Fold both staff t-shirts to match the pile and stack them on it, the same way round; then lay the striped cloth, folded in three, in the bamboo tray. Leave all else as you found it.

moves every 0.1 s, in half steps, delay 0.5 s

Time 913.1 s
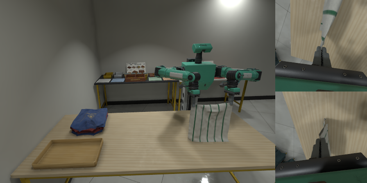C520 R596626494501599485495516599003e548578583 L669627499500599485495515599003e745586559

R462460471498486501500 L456458503498486499500
R476474483 L472474505
R493488496 L491488504499496502500
hold
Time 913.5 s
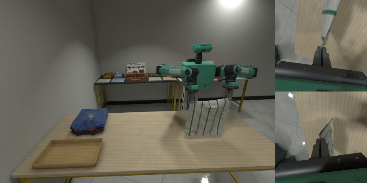C520 R589615487502598483489517598003e552575582 L662616496502599483490517598003e734580559

hold
hold
hold
R501498504 L501498504
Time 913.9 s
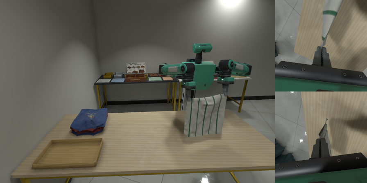C520 R582608481504598483480518596003e557573579 L653608495504598483481518597003e723575560

R503496505 L503496505
R503496505
L503496503500500500500
hold
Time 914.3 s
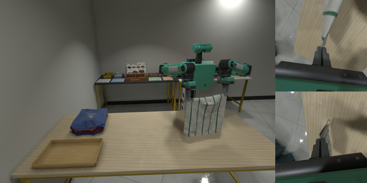C520 R582608481503598483480518596003e557573579 L653608495503598483480517596003e723575560

hold
hold
hold
hold
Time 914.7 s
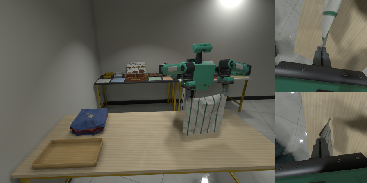C520 R581608481503598483481518596003e557573580 L653608495503598483480517596003e723575560

hold
hold
hold
hold
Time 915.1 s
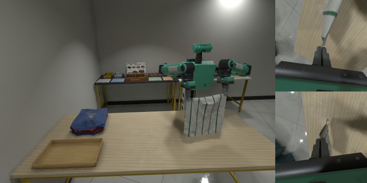C520 R581608481503598483481518596003e556573580 L653607495503598483480517596003e723575560

hold
hold
hold
hold
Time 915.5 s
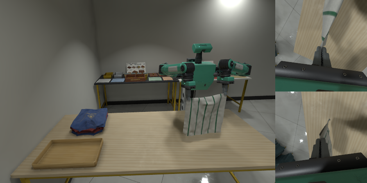C520 R581608481503598483481518596003e556573580 L653607495503598483480517596003e723575560

hold
hold
hold
hold
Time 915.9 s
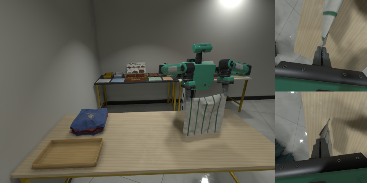C520 R581608481503598483481518596003e556573580 L653607495503598483480517596003e723575560

B500499500
B501496500
B502490499
B504484498
L497500503 B505478497
B506473496
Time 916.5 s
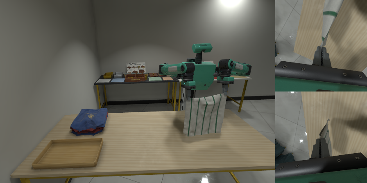C520 R581608481503598483481518596003e556573580 L653607495503598483480517596003e723575560

B507468496
B508463496
B509458495
B510453494
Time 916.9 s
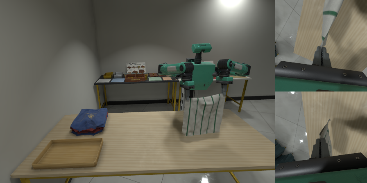C520 R578607481503598483481518597003e553573579 L649607495503598483480517596003e719575559

B511448493
B512444493
B513440492
B514437492
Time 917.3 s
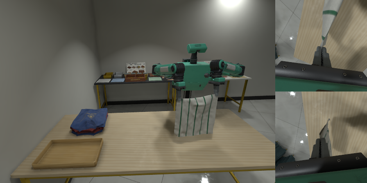C520 R562608480503598483482518597003e539573578 L634608493503598483481517597003e704575557

B515434491
B515431491
B515429491
B516427491
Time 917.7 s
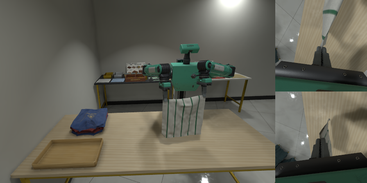C520 R541608478503598482483518597003e515573577 L613608491503598483483517597003e681575553

B516425490
B516424490
B516425491
B517425490
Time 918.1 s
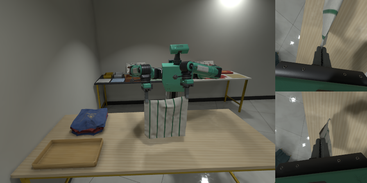C520 R509608477502598482486518597003e486573577 L581608488502598483485517597003e650575548

B517424490
B516425491
B516425491
B515427490
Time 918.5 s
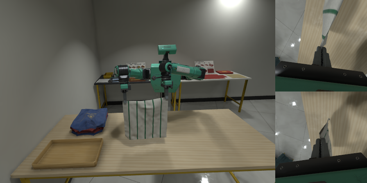C520 R468608477502598482489518598003e452573577 L540608485502598483488517598003e616575544

B515430490
B515432491
B514435492
B513438493
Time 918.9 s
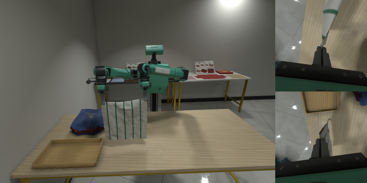C520 R436608477501598482491518598003e417573578 L508608483501598483491517598003e580575540

B513442493
B512445493
B511449493
B510454494
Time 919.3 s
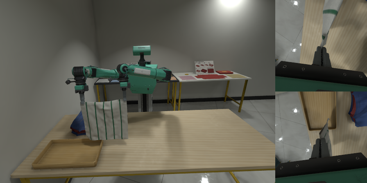C520 R396608479501598482494518598003e385573580 L468607483501598483494517598003e547575538

B509459495
B508464495
B507469496
B506475497
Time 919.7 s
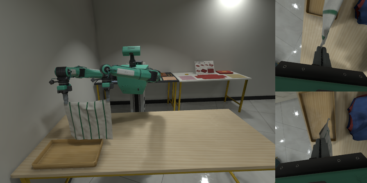C520 R367608481501598482496518598003e358573582 L439608484501598483496517598003e519575536

B504480498
B503486498
B502491499
hold
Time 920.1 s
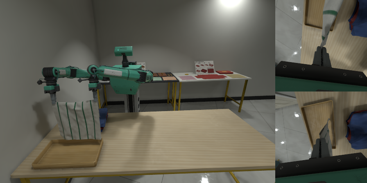C520 R348608482500598482498518598003e339573584 L420608484500598483497517598003e499575536

hold
hold
hold
hold
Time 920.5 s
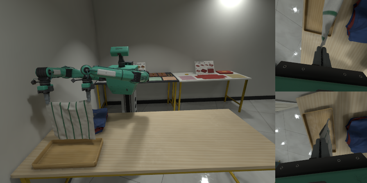C520 R335608484500598482499518598003e329573585 L408608485500598483498517598003e489575536

L501498502
R503498503
hold
hold
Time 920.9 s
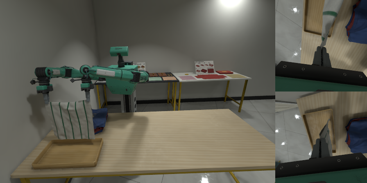C520 R335608484500598482498518598003e328573585 L408608485500598483498517598003e488575536

hold
R500514506 L500516506
R498532508498500499500 L499534510498500499500
R495542509498498499500 L499544510496500499500
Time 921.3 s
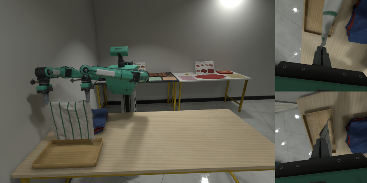C520 R334608484500598482499518598003e328573585 L407608485500598483498517598003e488575536

R496542507496498499500 L500540508
R498540506 L502542507498500499500
R501540502496500501500 L501540504498500501500
R501538496496500501500 L501540496494500500500
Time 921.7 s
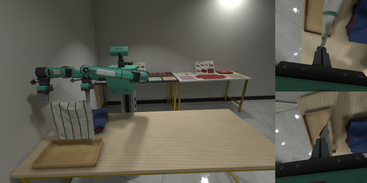C520 R335609484500598482499518598003e327573585 L407608485500598483498517598003e488576535

R501536488494500500500 L502538486492500500500
R502534478492500500500 L502534478492500500500
R503532472490500499500 L503532472490500499500e496514499
R504528470489500501500 L504528470489500501500e496510499
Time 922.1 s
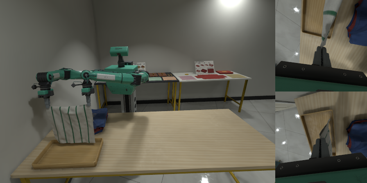C520 R333618485501598480498520598003e323578588 L407618486501598481498519598003e490581534

R504528470489500501500 L506526471489500501500
R504528470487500501500 L506528471489500501500
R504528470488500499500 L504528468490500499500
R504528470490500499500 L503530468490500499500
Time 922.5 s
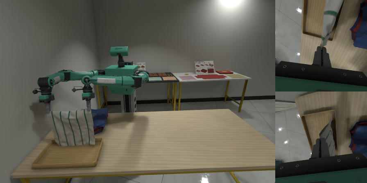C520 R333626482501597476498524597003e321582588 L406626484501597476498524597003e491585533

R504528470490500499500 L502528469488500499500
R504528470489500501500 L504528470487500501500
R504526470489500501500 L504528470489500501500
R504528470489502501500 L504528468489500501500
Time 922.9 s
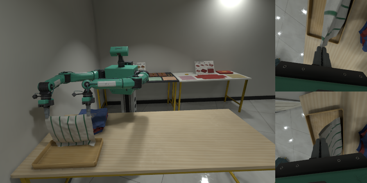C520 R333632476501595470498530595003e323586586 L407632478501595470498530595003e491588532

R504528470488502499500 L502528469489500501500
R503528472488500499500 L504528470489500501500
R501528471489500501500 L504528470490500499500
R504528470489500501500 L504528470490502499500
